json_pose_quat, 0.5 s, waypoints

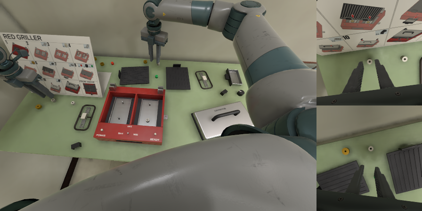R 686 -190 84, -2 1 -100, -69 -72 1, 30. L 641 417 56, 0 0 -100, -39 -92 0, 33. Base. Camera 119 -20 589, 46 -16 -87, -32 -95 0
{"right": {"position": [0.686, -0.190, 0.084], "rotation": [0.000, -0.927, 0.375, 0.008], "gripper": 0.030}, "left": {"position": [0.641, 0.417, 0.056], "rotation": [0.000, -0.980, 0.201, -0.001], "gripper": 0.033}, "base": [0.000, 0.000, 0.000]}

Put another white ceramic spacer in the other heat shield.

{"right": {"position": [0.730, -0.226, 0.054], "rotation": [0.003, -0.927, 0.375, -0.001]}, "left": {"position": [0.641, 0.416, 0.055], "rotation": [-0.002, -0.980, 0.198, -0.001]}}
